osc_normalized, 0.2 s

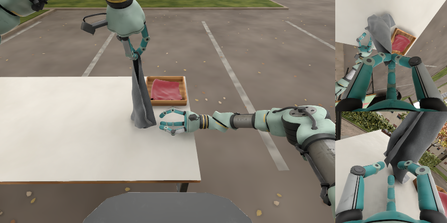R 542 20 898, 3 100 -4, 100 -3 0, 35, tips 0 -25 147, 22 13 147, -22 13 147. L 568 98 1185, 34 -3 -94, 54 82 17, 0, tips 0 8 145, 7 -3 145, -8 -3 145. Base. Head 0 45. Camera 109 0 1397, 70 0 -71, 0 -100 0

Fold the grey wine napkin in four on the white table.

[0.014, 0.025, -0.005, 0.010, 0.001, 0.023, 0.51, 0.000, 0.000, 0.000, 0.000, 0.000, 0.000, 0.000, 0.000, 0.000, 0.000, 0.003, 0.000, 0.000, 0.000, 0.000, 1.00, 0.000, 0.000, 0.000, 0.000, 0.000, 0.000, 0.000, 0.000, 0.000, 0.000, 0.000, 0.000, 0.000, 0.000]
